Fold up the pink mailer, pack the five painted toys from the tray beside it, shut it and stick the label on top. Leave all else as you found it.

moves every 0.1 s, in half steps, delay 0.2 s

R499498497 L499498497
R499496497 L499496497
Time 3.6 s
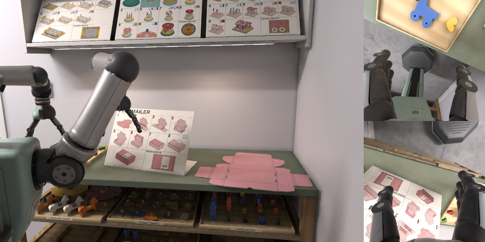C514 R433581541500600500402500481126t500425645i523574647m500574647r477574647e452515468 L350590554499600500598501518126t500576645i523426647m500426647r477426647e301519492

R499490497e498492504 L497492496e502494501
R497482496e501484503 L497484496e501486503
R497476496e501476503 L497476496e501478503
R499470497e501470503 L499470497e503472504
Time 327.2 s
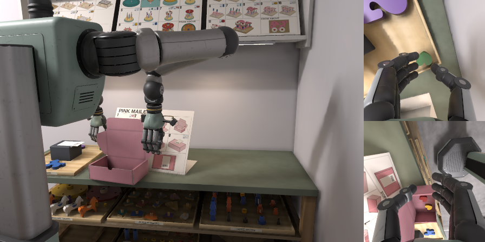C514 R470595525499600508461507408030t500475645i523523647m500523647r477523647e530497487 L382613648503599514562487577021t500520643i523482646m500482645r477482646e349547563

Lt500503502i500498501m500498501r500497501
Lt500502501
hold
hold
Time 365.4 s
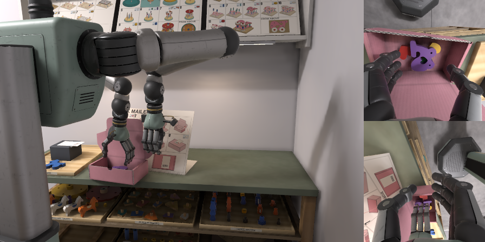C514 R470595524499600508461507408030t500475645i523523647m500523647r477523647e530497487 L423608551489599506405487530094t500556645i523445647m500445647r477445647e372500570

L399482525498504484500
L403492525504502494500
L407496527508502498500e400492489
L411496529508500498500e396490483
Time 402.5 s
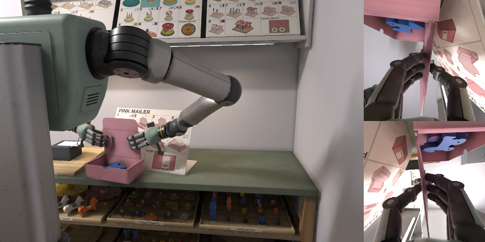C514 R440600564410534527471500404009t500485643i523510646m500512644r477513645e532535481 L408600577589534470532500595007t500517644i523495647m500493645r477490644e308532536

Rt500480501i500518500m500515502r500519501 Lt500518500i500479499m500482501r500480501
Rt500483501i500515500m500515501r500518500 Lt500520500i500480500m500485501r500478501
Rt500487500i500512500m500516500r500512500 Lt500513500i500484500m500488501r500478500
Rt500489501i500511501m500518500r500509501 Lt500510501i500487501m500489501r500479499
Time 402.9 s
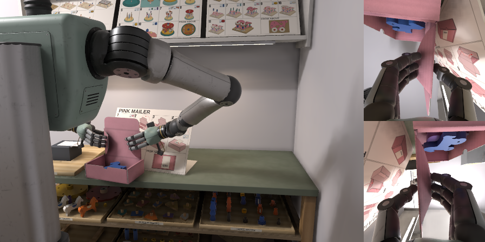C514 R440600564410534527471500404037t500471644i523527646m500526646r477528646e532535481 L408600577589534470532500595036t500530644i523479646m500476646r477473646e308532536

Rt500489500i500511500m500519499r500508500 Lt500509500i500488500m500487500r500489499
Rt500489500i500512500m500512500r500509500 Lt500510501i500488500m500485500r500496501
Rt500493500i500509500m500503500 Lt500509500i500490499m500485499
Ri500505500 Lt500506500i500494500m500493500r500502501
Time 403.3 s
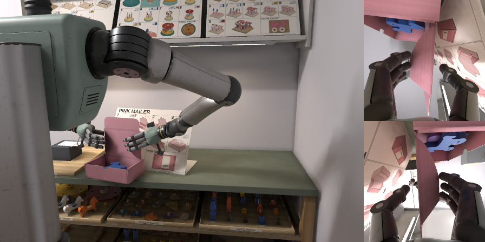C514 R440601564410534527471500404071t500458645i523540647m500546646r477541647e532535481 L408600577589534470532500595064t500543645i523462647m500462647r477452645e308532536

Ri500501500m500497500 Lt500502500i500497500m500499500
Lt500499500
Lt500498500m500502500
hold
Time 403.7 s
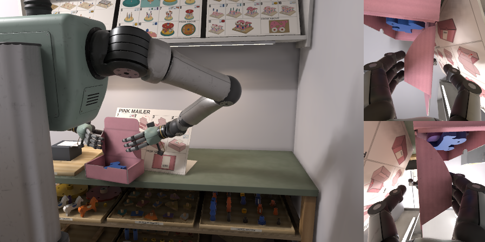C514 R440601564410534527471500404076t500453645i523547647m500546646r477546646e532535481 L408600577589534470532500595079t500549645i523454647m500453646r477453646e308532536

hold
hold
hold
hold
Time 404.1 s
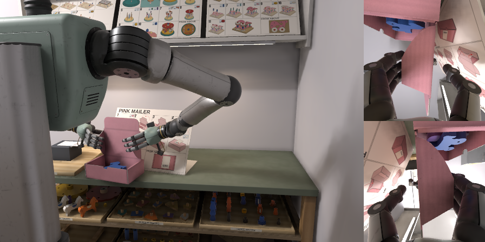C514 R440601564410534527471500404076t500453645i523546647m500546646r477546646e532535481 L408600577589534470532500595077t500548645i523454647m500454646r477453646e308532536

hold
R501498496 L501498496500502500500
R504498491500504500500 L503496494500506500500
R506498487500510500500 L499494494500510502500
R509498483500514500500 L471492505501508504500
R514496480500512500500 L440488519503504505500
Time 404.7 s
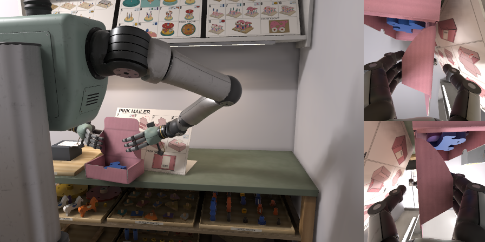C514 R440600563411534529469500405076t500453645i523546647m500546646r477546646e533535478 L408600577588534467535500594077t500548645i523454647m500454646r477453646e310531538

R533494474498508498500 L422488524503502507500
R556490470499502496500 L424486525504500509500
R569490468499500494500e528466467 L441474522510498514500
R574490465497500493500 L465458516518498522500
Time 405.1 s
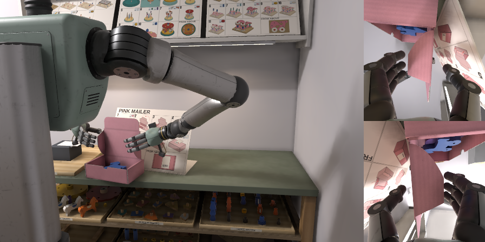C514 R446600559414536536462500408076t500453645i523546647m500546646r477546646e539533470 L395598581585538465538500593077t500548645i523454647m500454646r477453646e307524538

R564492461494500489500 L492444509527498531500
R559496458491500480500 L513432504532496538500
R543500455487498469500 L522430502533496541500
R531508453483498458500 L520436502532496538500
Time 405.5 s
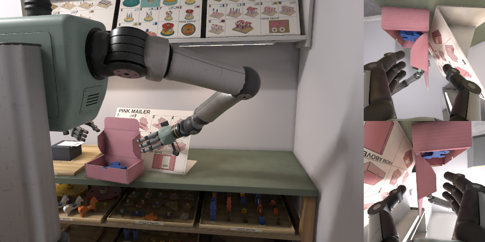C514 R461598551417544534462500408076t500453645i523546647m500546646r477546646e545524461 L389589585577559475536492593077t500548645i523454647m500454646r477453646e300510536

R525512452480500452500 L510460502520498524500
R522510455482500454500 L502486500
R513506472487500471500
hold
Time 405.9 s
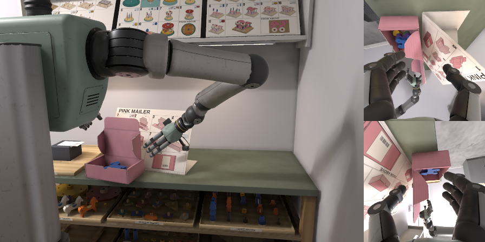C514 R469601541434570527462500408076t500453645i523546647m500546646r477546646e547516459 L392579586562578489537483591077t500548645i523454647m500454646r477453646e299501535

hold
hold
L501498496502500500500
hold
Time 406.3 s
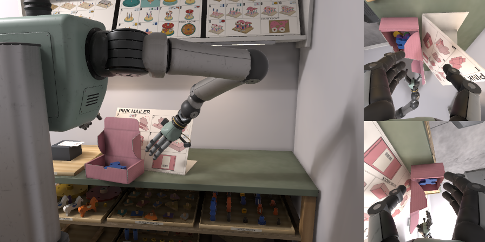C514 R470602539441577524462500408076t500453645i523546647m500546646r477546646e547515460 L392579586562577489537483591077t500548645i523454647m500454646r477453646e299501535

Rt500496500i500503500m500503500r500503500
Rt500482500i500517500m500517500r500518500
Rt500463493i500532495m500533495r500533495
Rt500453483i500546485m500546485r500547485
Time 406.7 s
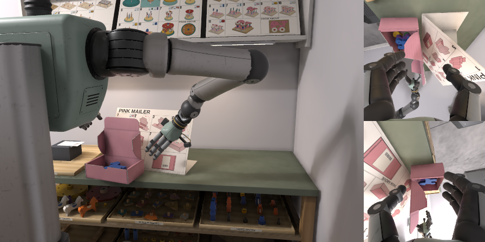C514 R470602539441577524462500408085t500448645i523551647m500551647r477551647e547515460 L392579586562578490537483591077t500548645i523454647m500454646r477453646e299501535

Rt500460480i500540482m500540482r500540482
Rm500525486
Rm500511493
hold
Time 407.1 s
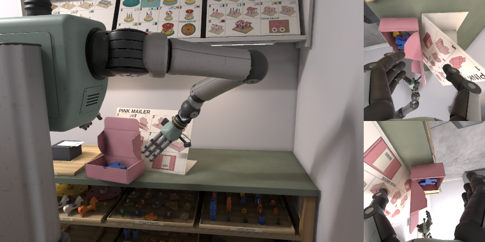C514 R470602539440577524462500407126t500405631i523599631m500598631r477599631e547515460 L392579586562578490537483591077t500548645i523454647m500454646r477453646e299501535

Rt500495495
R490516498504500509500t500510509i500485510m500485510r500486510 Lt500498500i500503500m500504500r500503500
R469552501511500526500t500509508i500489507m500488507r500489507 Lt500494500i500507500m500507500r500507500
R453578502516500537500t500506505i500493504m500492504r500493504e486560510 Lt500491500i500510500m500510500r500510500
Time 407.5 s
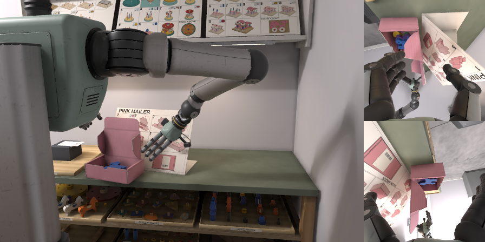C514 R469603539439575525462500407126t500400628i523599631m500599631r477599631e547516460 L392579586562578490537483591076t500548645i523454647m500454646r477454646e299501535

R450578505516500535500 Lt500490500i500511500m500511500r500511500
R450562509513502527500 Lt500489500i500511500m500512500r500512500
R451542511508502514500 Lt500489500i500512500m500512500r500512500
R452528516 Lt500488500i500512500m500512500r500512500
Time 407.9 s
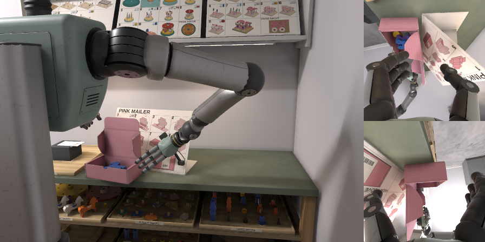C514 R458618541423555532462500407126t500407633i523592635m500591635r477592635e543530463 L392579586562578490537483591054t500538645i523466647m500467646r477466647e299501535

R454522518 Lt500488500i500505500m500505500r500505500
R454522516 Lt500495500i500505500m500505500r500505500
R454522516 Lt500495500i500503500m500503500r500504500
R463516514 Lt500494498i500504499m500503499r500504499
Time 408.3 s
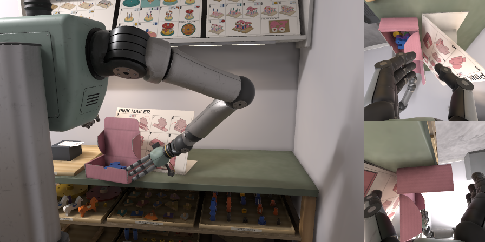C514 R449624544422553532462500408126t500407633i523592635m500591635r477592635e537537470 L392579586562578490537483591033t500527645i523476647m500476646r477475647e299501535

R481508505 Lt500498500i500501500m500501500r500501500
R496500499500500500500 Lt500496499i500502500m500501500r500502500
Lt500489497i500506499m500505499r500506499
Lt500499500i500501500m500500501r500501500
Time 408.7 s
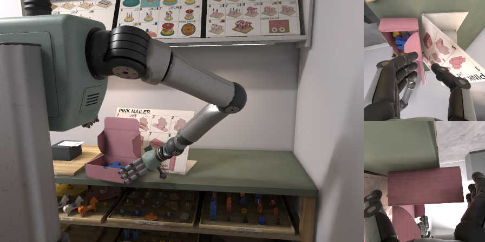C514 R443627547422553532462500408126t500407633i523592635m500591635r477592635e535540473 L392579586562578490537483591026t500523645i523479646m500479646r477479646e299501535

Lt500502501i500499500r500499500
Rt500500501m500499501 Lm500498501r500497501
Rt500504503i500496502m500496503r500497502
Rt500508506i500493505m500492506r500493505
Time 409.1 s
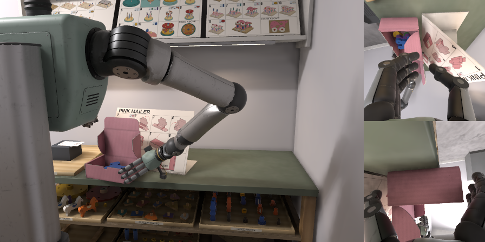C514 R443627547422553532462500408126t500407633i523592635m500591635r477592635e535540473 L392579586562578490537483591023t500520644i523480646m500479647r477480646e299501535

Rt500511507i500490507m500490507r500490507
Rt500512508i500489508m500489508r500489508
Rt500512507i500488507m500488506r500488507
Rt500511505i500489505m500494503r500493504
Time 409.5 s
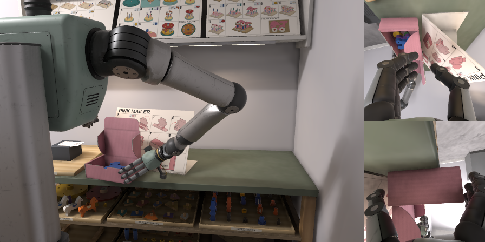C514 R443627547422553532462500408126t500416640i523583641m500582642r477583641e535540473 L392579586562578490537483591025t500522645i523479646m500479647r477479647e299501535

Rt500500499i500494503m500499500r500498501
Rt500497498i500496501m500502499r500499500
Rt500500501i500495502m500498501r500495502
Rt500515506i500490503m500491503r500489504
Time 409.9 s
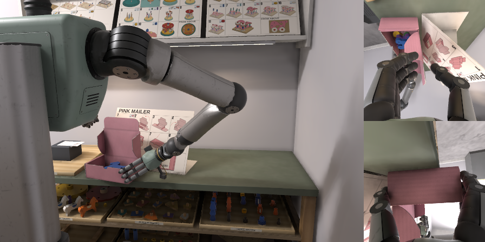C514 R443627547422553532462500408126t500419641i523574646m500579644r477578644e535540473 L392579586562578490537483591025t500522645i523479646m500479647r477479647e299501535

Rt500528509i500483505m500484506r500483506
Rt500532509i500480505m500484505r500483505
R498500498t500534509i500475504m500482506r500481505
hold
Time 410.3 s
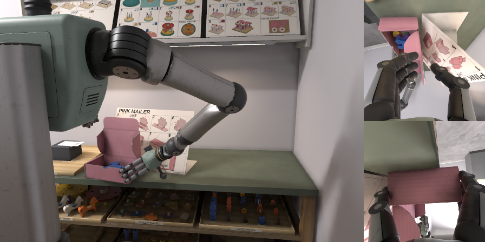C514 R443626547422553532462500408126t500423643i523572647m500574646r477573646e535539473 L392579586562578490537483591025t500522645i523479646m500479647r477479647e299501535

Rt500533509i500477504m500484506r500484505
Rt500530508i500481503m500487504r500487504
Rt500522507i500485503m500491503r500491503
Rt500516506i500488503m500494503r500495503
Rt500512505i500490503m500496502r500496502
Rt500509504i500491503m500496502r500497502
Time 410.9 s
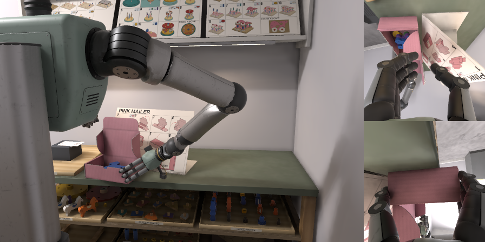C514 R443626547422553532462500408126t500420642i523571646m500575646r477574646e535540473 L392579586562578490537483591025t500522645i523479646m500479647r477479647e299501535

Rt500510504r500495501
Rt500512505i500489503m500494503r500494502
Rt500516506i500487503m500492503r500493502 L503496496
Rt500514506m500492503r500495502 L518490491512496510500
Rt500513506i500489503m500493503r500496502 L537480484524490523500e515470507
Rt500512505m500495502 L551476479526490525500
Rt500514506i500489503m500494502 L555482477522492522500
Rt500520507i500486503m500491503r500492502 L561490477514494515500
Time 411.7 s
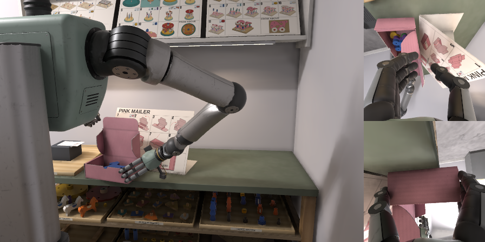C514 R443626547422553532462500408126t500419642i523571646m500575646r477573646e535539473 L397576584554584501535476590025t500522645i523479646m500479647r477479647e301496536

Rt500522508i500484504m500490504r500491503 L566498473506496509500
Rt500521507m500492503r500492502 L566502471
Rt500519507r500493503 L566500471501498504500e562492528
L569500470501498504500e568490527
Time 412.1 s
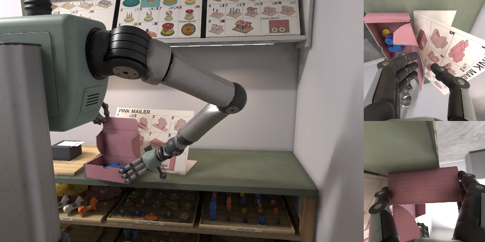C514 R443626547422553532462500408126t500420643i523570646m500574646r477572646e535540473 L411575579545589511535471589025t500522645i523479646m500479647r477479647e312494542

Rt500517506i500485503r500495502 L566500471503500505500e569490523
Rt500514505i500487503m500494502 L540500481502500502500
Rt500513505m500495502r500496501 L511498494
Rt500511505i500489503m500497502r500497501
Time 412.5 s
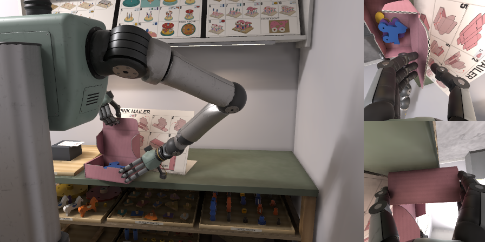C514 R443626547422553532462500408126t500420643i523570646m500574646r477573647e535540473 L425575574542590513535471589025t500522645i523479646m500479647r477479647e324492546

Rt500509504i500490503m500498501r500498501 L496498499500500500500
Rt500508504i500491503r500499501
Lt500499500i500501500m500502500r500502500
Rt500511504i500490503r500497501 Lt500495500i500504500m500506500r500505500
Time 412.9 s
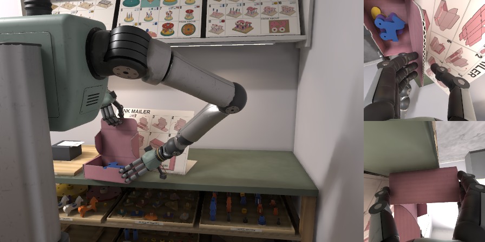C514 R443626547422553532462500408126t500420643i523570647m500575646r477573646e535539473 L425575574542590513535471589025t500522645i523479646m500479647r477479647e325492546

Rt500514505i500488503m500495502r500495502 L498498498r500505500
Rt500515506i500487503 Lt500495500i500504500m500506500r500505500
Rt500515505i500486503m500494502 Lt500495500i500505500m500506500r500506500
Rt500513505i500487503m500495502 Lt500495500i500505500m500506500r500506500
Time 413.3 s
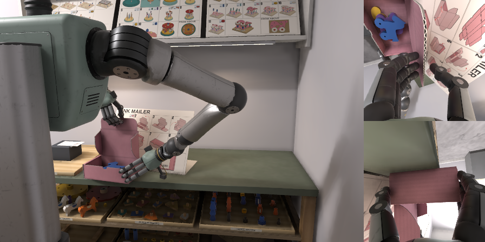C514 R443626547422553532462499408126t500421643i523570647m500574646r477573647e535539473 L425575574542590513535471589017t500518645i523482646m500484647r477483647e325492546

Rt500512505r500496501 Lt500495500i500505500m500506500r500506500
Rt500511504i500488503m500497501r500497501 Lt500495500i500505500m500506500r500506500
Rt500511504 Lt500495500i500505500m500506499r500506500
Rt500510504i500489503m500498501r500498501 Lt500495500i500506500m500502499r500505500
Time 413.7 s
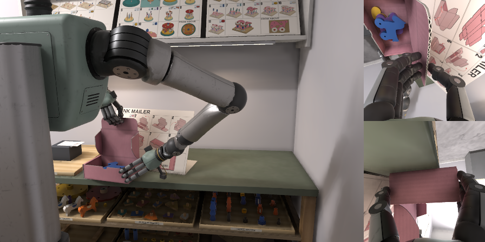C514 R443626546422553532462499408126t500421643i523569647m500573647r477573647e535539473 L425575574542590513535471589005t500513645i523486647m500490647r477490647e325492546

Rt500509504 Lt500491496i500505498m500506497r500504498
Ri500490503r500499501 Lt500481489i500510495m500512494r500509495
Rt500508503i500490502 Lt500472482i500516492m500517492r500513492
Rt500510504 Lt500474483i500516492
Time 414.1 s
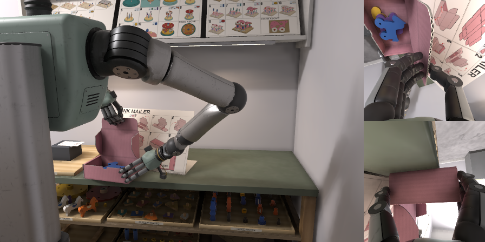C514 R443627546422553532462499408126t500420643i523569647m500574646r477573646e535540473 L425575574542590513535471589000t500510645i523488647m500492647r477495646e325492546

Rt500511504m500497501r500496501 Lt500474484i500517493m500517492r500512494
Li500516493
Rt500510504r500497501
Rt500509504m500498501r500499501
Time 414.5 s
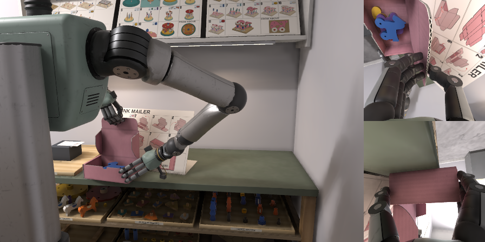C514 R443627547422553532462500408126t500420642i523570646m500574646r477573646e534540473 L425575574541590512535472589000t500509644i523490646m500493646r477496645e325492546

Rt500507503i500491502r500499500
Ri500492502
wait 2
Rt500507503 L497498495502500498500
Rm500498501 L493504484515500495500
Rt500506503 L487512469530500489500
L485522469539500485500
Ri500493502 L489532480542500483500
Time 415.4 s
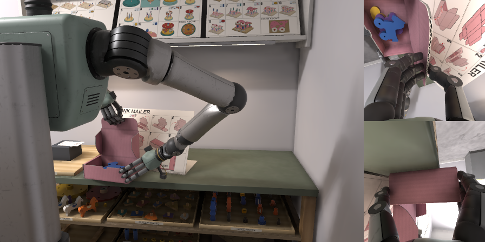C514 R443627547422553532462500408126t500420642i523570646m500575646r477573646e534539473 L425576571545586522533460586000t500509644i523490646m500493646r477496645e320493545

Rt500507503 L496542491541500485500
Rt500509504m500501500r500496502 L498552500541500485500
Rr500495502 L501558506539500485500e472578487
L501554506537500486500e477590482
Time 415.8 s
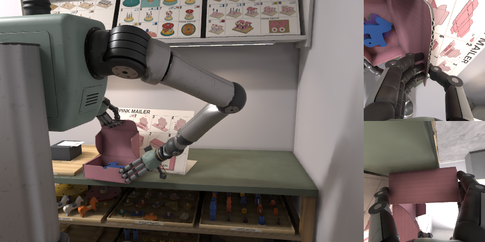C514 R443627546422553532462500408126t500419642i523569647m500574647r477573646e534540473 L424579569555571545527435571000t500509644i523494645m500495646r477496645e311505542

Rm500498500 L501546506533500488500i500508496r500518491e482602476
Rt500509504 L499540506528498491500
L497528506517498495500t500476486m500517492r500522489
L496520501
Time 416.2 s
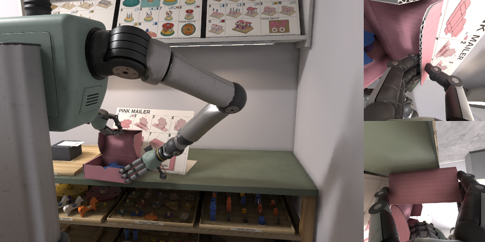C514 R443626546422553532462500408126t500419642i523569647m500575646r477572647e534539473 L425587572561551560520416551000t500508643i523496644m500494646r477491647e307522538

Rt500508503i500493502m500501500
Rt500507503m500497502r500497502 L494512497498498500500
hold
Rt500508504r500496502 Li500506497m500517491r500523488
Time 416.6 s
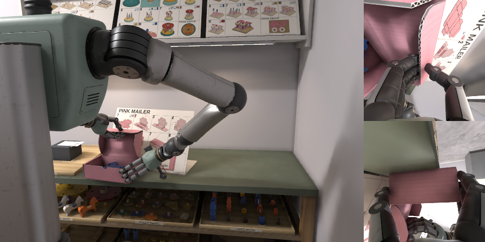C514 R443627546422553532462500408126t500420642i523569647m500575646r477572647e534540473 L426589573562546564518413546000t500508643i523496644m500494647r477490648e308524538

Rt500509504r500494502 L495510495496500501500t500480490i500505498m500514493r500519491
Rt500511505i500493502m500496501 L494498487485500505500t500492497i500502499m500506498r500508497e499466508
Rt500513505i500492502m500495501r500493502 L492482478472500509500t500501500i500500499m500499500r500499500e496440511
Rm500496501r500494502 L491472474466500510500i500499500e502434511
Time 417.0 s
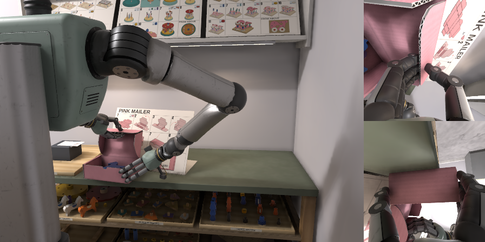C514 R443627546422553532462500408126t500419642i523569647m500574647r477572647e534540473 L425589572561548563519414547000t500508643i523496644m500494647r477490648e307521539

Rt500512505 L490470476467500512500t500501500
Rt500510504m500498501r500495502 L489474480474500511500i500499500m500499500r500499500
Rt500509503 L491480482480500509500t500502500i500498500m500498500r500497500
Rt500508503i500493502m500499500 L494488487487500506500t500507500i500492500m500492499r500493499
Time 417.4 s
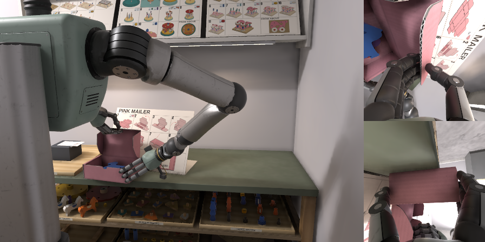C514 R443627547422553532462500408126t500420643i523569647m500572647r477572647e534540473 L423582567557566550525428565001t500511643i523494645m500492647r477489648e308509541

Rr500496501 L496492491t500514501i500486501m500488499r500491499
Rt500507503i500494502 L492476478491500504500t500517501i500484501m500486499r500490499
Rt500506503i500495502m500500501r500497501 L485450459482500507500t500515501i500486501m500487500r500489499
Rt500505502i500496501m500501500r500498501 L492438476472500511500t500509501i500491501r500492500
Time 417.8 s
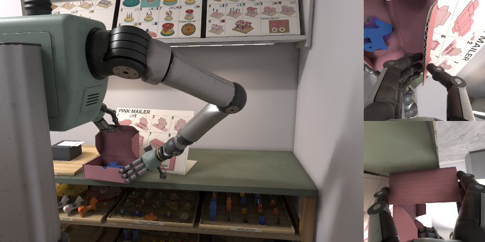C514 R443627547422553532462500408126t500420642i523569647m500572647r477572647e534539473 L422580565555570546527434570017t500519644i523484645m500484646r477482647e309504541

Rt500504502 L504440511460500517500t500503501r500495500
Rt500506503m500498501 L517454542452500520500
Rt500507503r500497501 L522474557450502517500m500499500
L525508562453502514500
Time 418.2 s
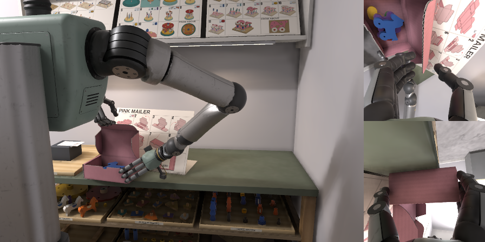C514 R443626546422553532462500408126t500419642i523569647m500574647r477572647e534540473 L421568563547584527532455583038t500529645i523473647m500473647r477473647e316491543

Rt500507503i500495501r500496501 L526538558459502511500e586510528
Rm500497501 L516536535475500506500e564510518
Rt500506503 L506512513
Rt500505503i500495502m500498501 L498500498500500500500
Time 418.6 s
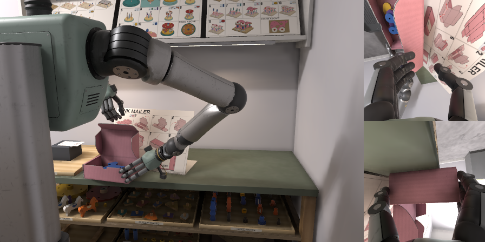C514 R443627547422553532462500408126t500420642i523569646m500574647r477572647e535540473 L427573576538592496536489593038t500529645i523473647m500473647r477472647e331491548

Rt500505502m500499500r500498501
Rr500498501 L497500495
Rt500508503i500495501m500498500r500497501 L491514484497496508500
Rt500508504i500494502m500498501 L482530466493492517500
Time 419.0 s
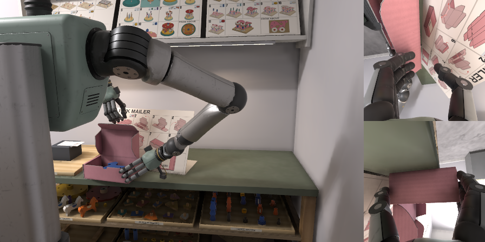C514 R443626547422553532462500408126t500419642i523569647m500573647r477572647e535540473 L427573575538592495536490593038t500529645i523473647m500473647r477472647e331492548

Rt500506503 L481542460492494521500
Rt500505502i500495501m500499500r500497501 L482548462496496520500i500499500
Rt500506502i500495501 L485554459502498513500
Rt500507503m500499500 L484554456509500504500
